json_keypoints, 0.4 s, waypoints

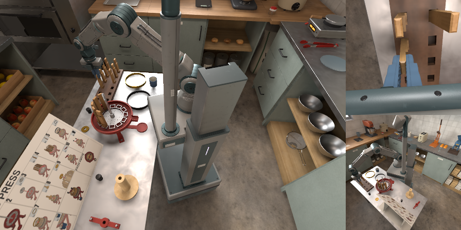R 432 480 122, 0 0 -100, -36 -93 0, 8. Base. Camera -516 276 840, 58 -18 -80, -28 -96 1
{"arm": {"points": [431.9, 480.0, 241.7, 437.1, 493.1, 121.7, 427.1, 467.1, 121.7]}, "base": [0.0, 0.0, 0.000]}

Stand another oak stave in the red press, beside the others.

{"arm": {"points": [403.7, 473.5, 279.2, 405.6, 483.3, 159.2, 402.3, 463.5, 159.2]}}
